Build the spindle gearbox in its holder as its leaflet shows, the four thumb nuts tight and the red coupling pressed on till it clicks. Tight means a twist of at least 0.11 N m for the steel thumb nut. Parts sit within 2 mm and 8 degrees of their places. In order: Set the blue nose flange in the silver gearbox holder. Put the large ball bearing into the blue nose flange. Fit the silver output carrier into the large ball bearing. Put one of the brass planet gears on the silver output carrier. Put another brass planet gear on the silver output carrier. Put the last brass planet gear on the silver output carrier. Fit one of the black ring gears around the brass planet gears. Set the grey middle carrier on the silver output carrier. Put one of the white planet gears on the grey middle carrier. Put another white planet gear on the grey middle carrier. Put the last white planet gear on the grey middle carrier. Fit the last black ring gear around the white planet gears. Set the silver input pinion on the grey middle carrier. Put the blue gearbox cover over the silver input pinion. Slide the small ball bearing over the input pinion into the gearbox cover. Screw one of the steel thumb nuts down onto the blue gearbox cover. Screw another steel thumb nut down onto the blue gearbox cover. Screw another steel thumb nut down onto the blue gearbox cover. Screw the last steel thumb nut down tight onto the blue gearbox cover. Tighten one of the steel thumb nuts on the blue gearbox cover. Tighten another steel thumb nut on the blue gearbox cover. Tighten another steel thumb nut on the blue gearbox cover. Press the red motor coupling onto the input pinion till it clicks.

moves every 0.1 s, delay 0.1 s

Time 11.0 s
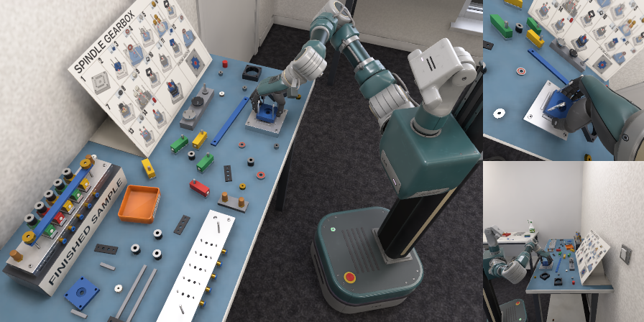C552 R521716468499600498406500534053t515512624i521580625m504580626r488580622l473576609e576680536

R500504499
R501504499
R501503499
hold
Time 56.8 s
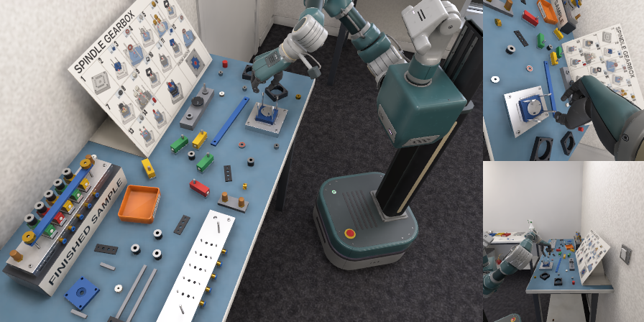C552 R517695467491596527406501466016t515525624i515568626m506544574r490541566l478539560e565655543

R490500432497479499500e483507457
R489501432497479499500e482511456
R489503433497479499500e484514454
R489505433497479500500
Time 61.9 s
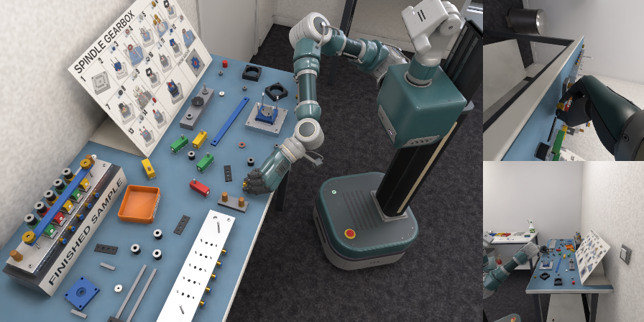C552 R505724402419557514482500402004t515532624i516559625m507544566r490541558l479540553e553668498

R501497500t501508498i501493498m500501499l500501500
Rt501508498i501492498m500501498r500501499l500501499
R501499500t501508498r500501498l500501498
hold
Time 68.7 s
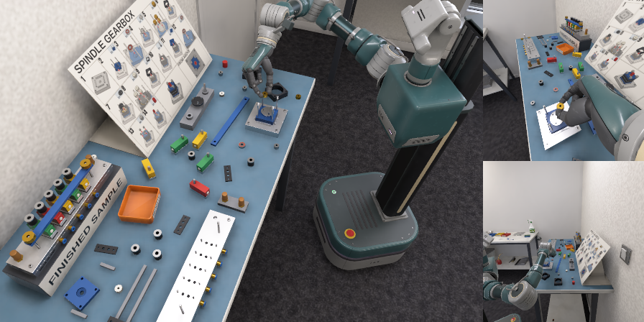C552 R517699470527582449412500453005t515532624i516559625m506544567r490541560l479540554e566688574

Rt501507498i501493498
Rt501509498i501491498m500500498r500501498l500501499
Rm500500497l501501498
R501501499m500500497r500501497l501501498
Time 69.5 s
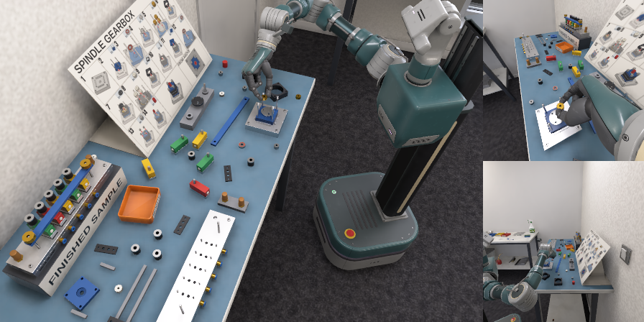C552 R516703470527582449411500454005t515532624i516559625m507545565r490543557l478542552e566690574

R501519499t500507498i501493498m500499501r500500501
R501513499t500506499i501494498
R501506499t500504499i500495499
R501503499t500503499i500497499m500500501r500500501l500500501
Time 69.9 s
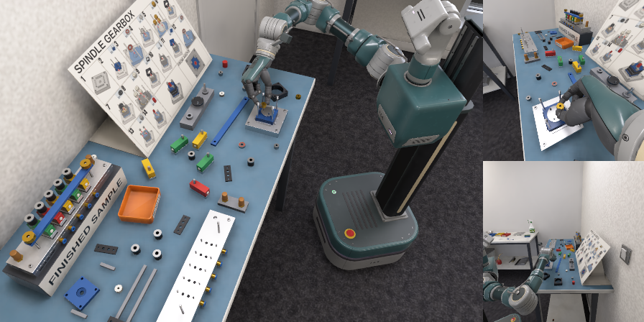C552 R516710470527582449411500454004t515532624i516559626m507544566r490542559l479541553e566693575

Rm500500502r500499502
Rt500502499i500498499m500500503r500499502l500499502
Rt501502500r500499502
Rt501506499i501494499r500500501
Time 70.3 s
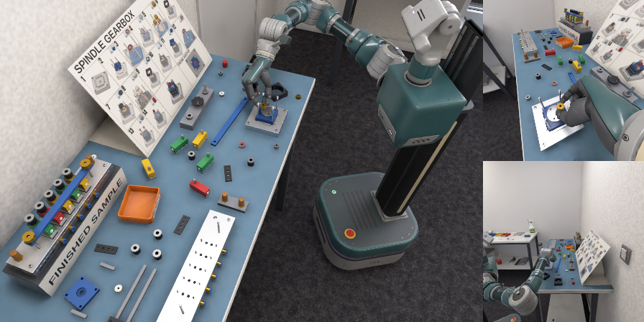C552 R516711470527582449411500454005t515532624i516559626m507544568r490541561l478540555e566693575

Rt501509498i501492498m500500498r500501499l501501499
Rm500500497r500501497l501501498
Rt500506499i501493498
Rt500505499i501495499
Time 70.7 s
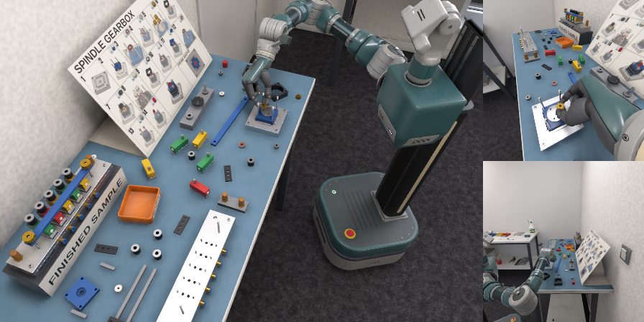C552 R516711470527582449411500454004t515533624i516559626m507544567r490542559l479540554e566693575

Rt501504499i501496499m500500501r500500501
Rt501503499l500500501
Ri500497499m500500503r500499502l500499502
Rr500499502l500499502
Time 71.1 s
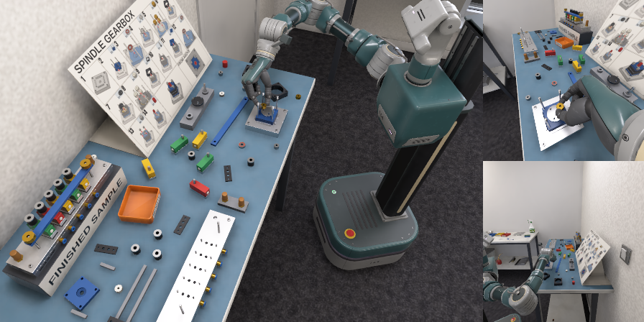C552 R516711470527582449411500454005t515532624i516559626m507544567r490542560l479540554e566693575

Rt500503499i500498499m499500503r500499502l500499502
Rr500500502
Rt500502500m500500502l500500502
Rr500500502
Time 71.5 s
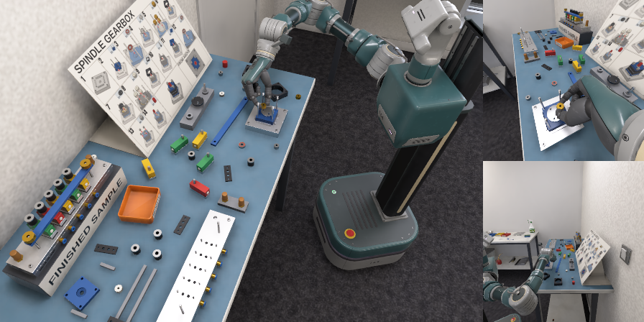C552 R516711470527582449411500454005t515532624i516559626m506544571r490541562l478539556e566693575

Rt500505499i500495499r500500501l501500500
R501500499t500504499i500496499m500500499r500500499
R501502499
R501504499t500503499i500497499
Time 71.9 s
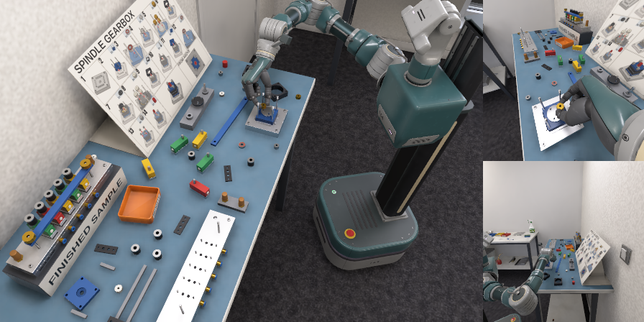C552 R516711470527582449411500454005t515532625i516559626m507544571r490541563l479539557e566693575

R502505500r499500500
R502505500t500502499m500500501r500500501
R501504499i500498500r500500501l500500501
R501503499
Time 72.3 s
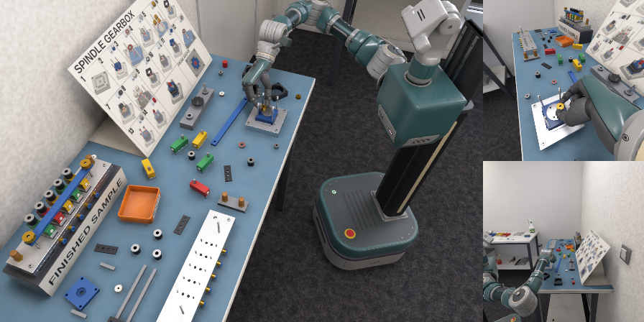C552 R516713470527582449411500454005t515531624i516559626m507544571r490541563l479539557e566694576

hold
Rt501502500
Rm500500501r500500501
hold
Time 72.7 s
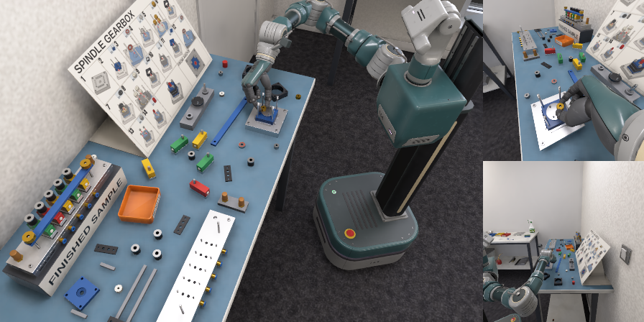C552 R516714470527582449411500454005t515531624i515559626m507544571r490541563l479539558e566694576

hold
hold
Rt500502500
hold
hold
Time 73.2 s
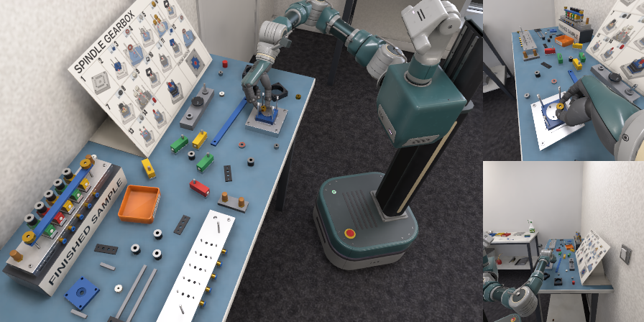C552 R516714470527582449411500454005t515531625i515559626m507544572r490541564l479539558e566694576

hold
R501500499t500501500i500499500
Rt500500499i500499500
Rt500499500i500501500
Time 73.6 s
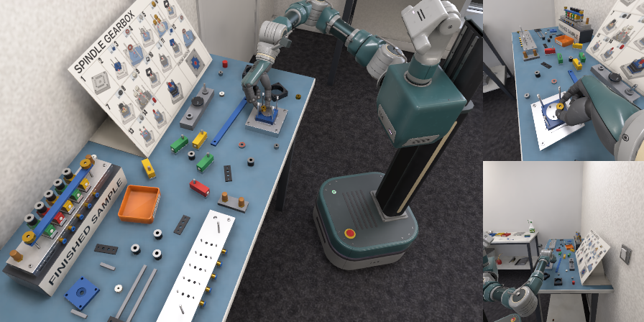C552 R516714470527582449411500454006t515531625i515560626m507544572r490541564l479539558e566694576

Rt500498500i500502500
Rt500497500i500503499
Rt500497500i499503500
Rt500496500i499506500m500500501r500500501l500500501
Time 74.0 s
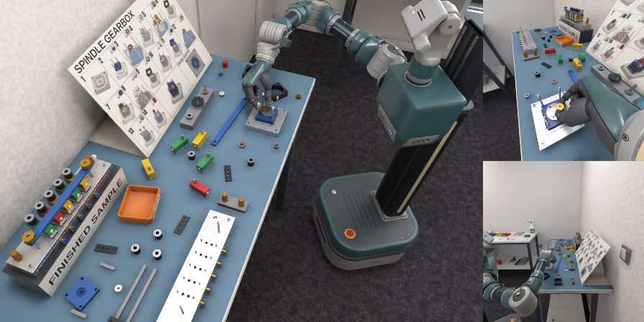C552 R516714470527582449411500454008t515529625i516561626m507544572r490541564l479539558e566694576

Ri500504500
Ri500502499m500500501r500500501l500500501
hold
Rr500500501
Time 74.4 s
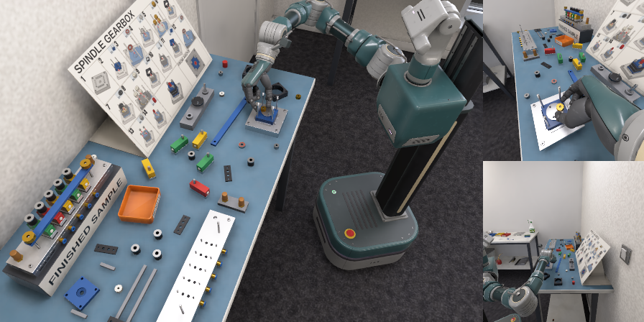C552 R516714470527582449411500454013t515527624i515565626m507544573r490541565l479539559e566694576

hold
hold
R501491499
R501482499
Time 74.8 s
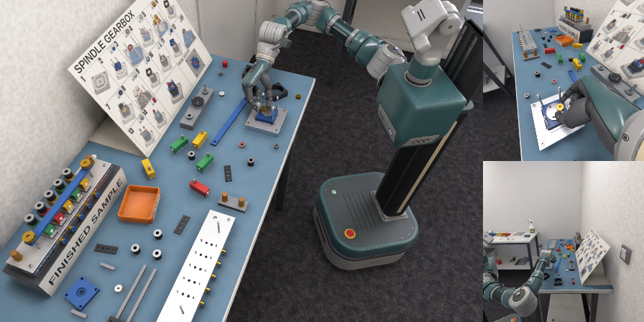C552 R516714470527582449411500454013t515527624i515565625m507544574r490541566l479539559e566694576

R501473499e500489497
R501472499t500502500e500487496
R501469499
R501468499t500502500
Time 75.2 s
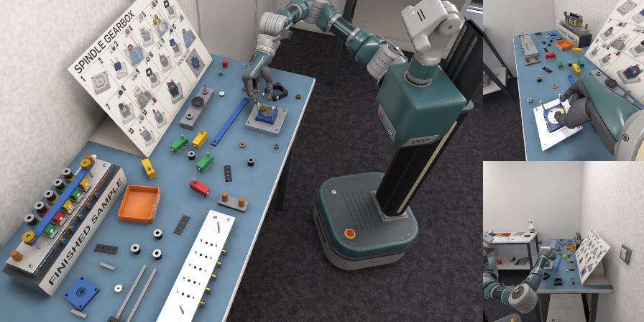C552 R516705470527582449411500454014t515526625i515565625m507544574r490541566l479539559e566690575

R501468499
R501469499
R501474499
R501480499
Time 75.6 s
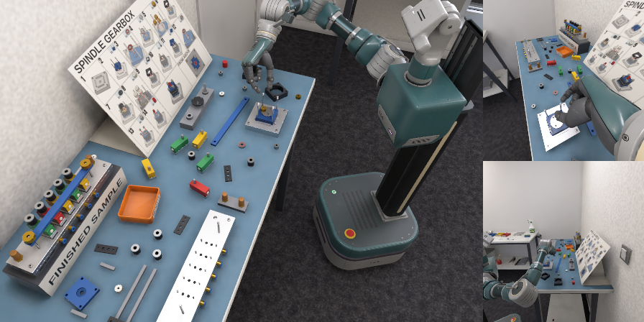C552 R516692470527582449411500454012t515528625i515565625m507544574r490541566l479539559e565686572

R501490499
hold
hold
R501499500 B501501500
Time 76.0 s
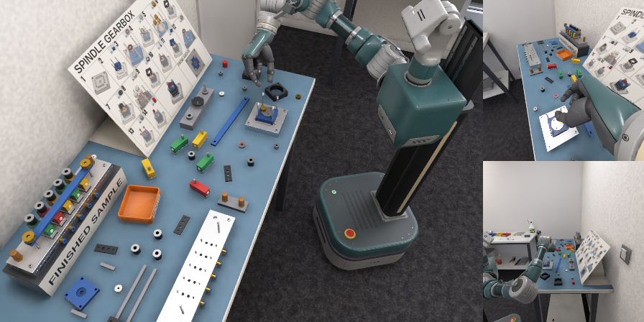C552 R516687470527582449411500454012t515528625i515565625m507544574r490541566l479539559e564684570

B504506504
B510516511
R501500497 B517528519
B524540526
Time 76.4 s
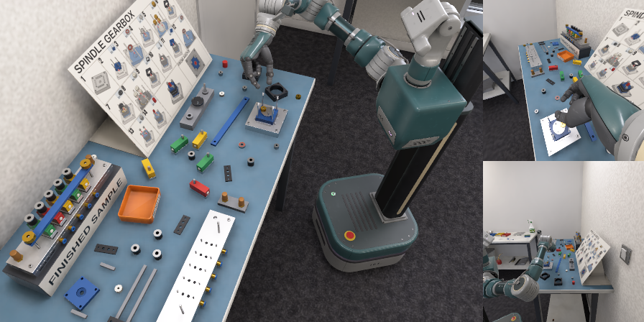C552 R515687464528581449412500453012t515528625i515565625m507544574r490541566l479539559e562684567

B530549532
R501500499 B534555537
B535558540
B535559540
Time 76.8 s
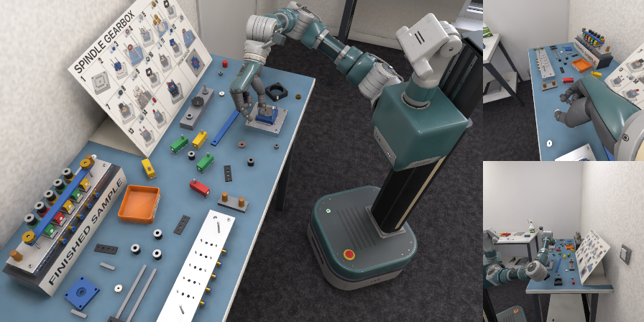C552 R508687430532582452417500445012t515528625i515565625m507544574r490541566l479539559e547684540

R502499501500500501500 B534557538
B531552534
B527544530
R502499501 B521535523
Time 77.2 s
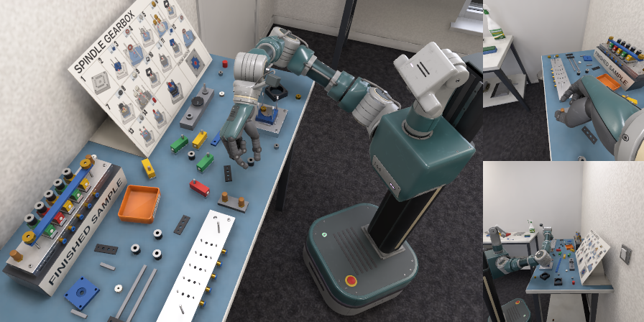C552 R505688392536582456423500436012t515528625i515565625m507544574r490541566l479539559e533684504

B514523516
B507511508
B505503504
B511501505
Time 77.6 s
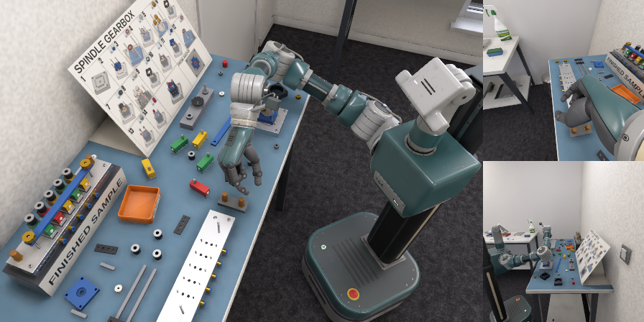C552 R505687377538582457426500433012t515528625i515565625m507544574r490541566l479539559e527684487

B521504511
B532508518
B541511523
B548512526
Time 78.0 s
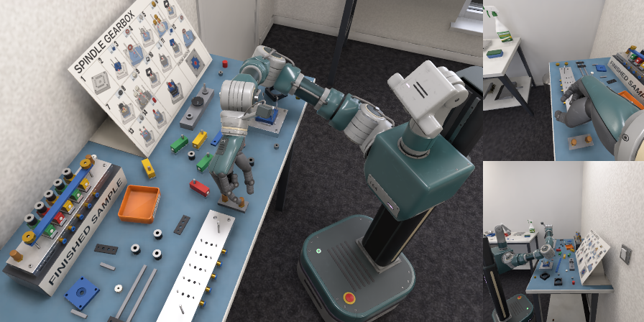C552 R499687368540582458428500431012t515528625i515565625m507544574r490541566l479539559e519684480

B553513529
B557514531
B559515533
B560515533
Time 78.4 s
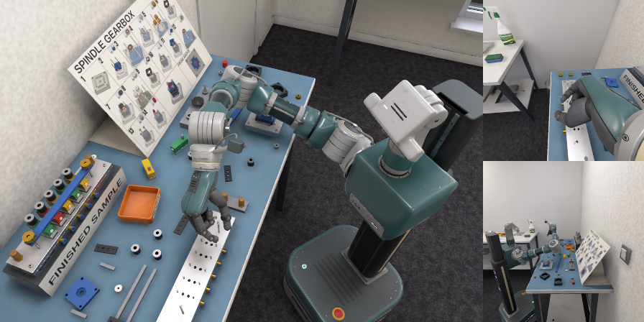C552 R486687344543582462434500425012t515528625i515565625m507544574r490541566l479539559e498684458

B558515532
B555514530
B550512528
B544510524
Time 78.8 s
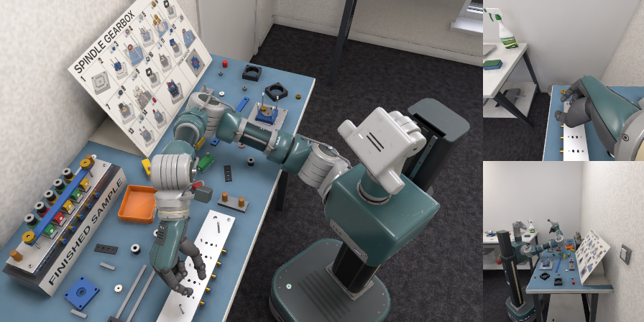C552 R475688316546582466441500420012t515528625i515565625m507544574r490541566l479539559e477684431

B536509520
B527507515
B517504510
B508501504
